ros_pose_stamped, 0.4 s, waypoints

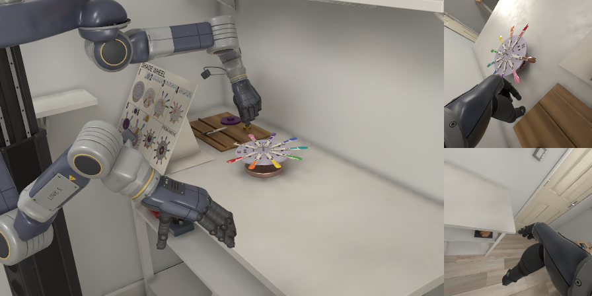R 568 -68 1009, 1 13 -99, 77 63 9, 96, tips 15 -12 123, 21 106 124, 4 106 125, -13 107 122, -28 104 102. L 154 680 890, -10 22 -97, -84 50 20, 6, tips 15 -32 124, 16 -62 125, 6 -43 74, -10 -40 66, -21 -39 60. Base. Camera 1067 -600 1496, -57 71 -41, 80 60 -7
right_pose: {position: {x: 0.5680, y: -0.0683, z: 1.0093}, orientation: {x: -0.425, y: -0.903, z: -0.059, w: 0.023}}
right_gripper: {position: 0.0960}
right_thumb: {thumb_x: 0.0149, thumb_y: -0.0120, thumb_z: 0.1231}
right_index: {index_x: 0.0211, index_y: 0.1056, index_z: 0.1242}
right_middle: {middle_x: 0.0039, middle_y: 0.1063, middle_z: 0.1253}
right_ring: {ring_x: -0.0126, ring_y: 0.1067, ring_z: 0.1216}
right_little: {little_x: -0.0281, little_y: 0.1044, little_z: 0.1022}
left_pose: {position: {x: 0.1536, y: 0.6803, z: 0.8899}, orientation: {x: -0.483, y: 0.867, z: 0.119, w: 0.009}}
left_gripper: {position: 0.0058}
left_thumb: {thumb_x: 0.0146, thumb_y: -0.0318, thumb_z: 0.1245}
left_index: {index_x: 0.0159, index_y: -0.0616, index_z: 0.1250}
left_middle: {middle_x: 0.0063, middle_y: -0.0435, middle_z: 0.0744}
left_ring: {ring_x: -0.0099, ring_y: -0.0400, ring_z: 0.0657}
left_little: {little_x: -0.0212, little_y: -0.0388, little_z: 0.0597}
base: {forward: 0.0000, left: 0.0000, turn_left: 0.000}

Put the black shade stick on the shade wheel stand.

right_pose: {position: {x: 0.5680, y: -0.0684, z: 1.0093}, orientation: {x: -0.425, y: -0.903, z: -0.059, w: 0.023}}
left_pose: {position: {x: 0.1360, y: 0.6778, z: 0.8847}, orientation: {x: -0.280, y: 0.953, z: 0.115, w: 0.033}}
left_gripper: {position: 0.0059}
left_thumb: {thumb_x: 0.0147, thumb_y: -0.0324, thumb_z: 0.1241}
left_index: {index_x: 0.0159, index_y: -0.0608, index_z: 0.1254}
left_middle: {middle_x: 0.0063, middle_y: -0.0434, middle_z: 0.0741}
left_ring: {ring_x: -0.0103, ring_y: -0.0401, ring_z: 0.0652}
left_little: {little_x: -0.0209, little_y: -0.0388, little_z: 0.0597}
